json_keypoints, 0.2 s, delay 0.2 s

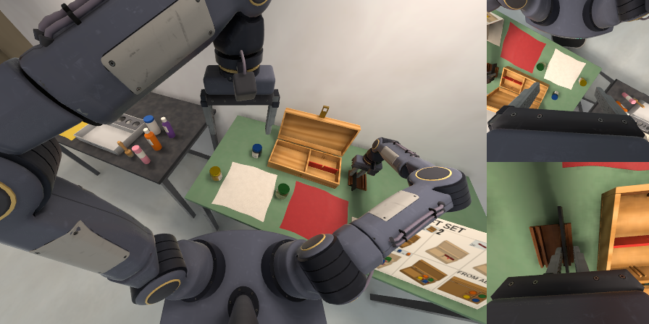R 480 -592 47, 0 0 -100, 38 92 0, 22. L 309 4 540, 0 0 -100, 0 100 0, 110. Base. Head 0 55. Camera 45 -2 788, 57 0 -82, 0 -100 0
{"right": {"points": [480.4, -592.0, 167.3, 472.4, -611.3, 47.4, 488.3, -572.7, 47.3]}, "left": {"points": [309.3, 3.6, 659.7, 309.2, 68.7, 539.8, 309.3, -61.3, 539.7]}, "base": [0.0, 0.0, 0.000], "head": [-0.002, 0.961]}

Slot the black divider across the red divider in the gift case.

{"right": {"points": [480.5, -591.1, 162.3, 476.5, -601.4, 42.4, 484.1, -582.9, 42.2]}, "left": {"points": [309.4, 3.8, 659.7, 309.4, 68.7, 539.6, 309.4, -61.3, 539.7]}}
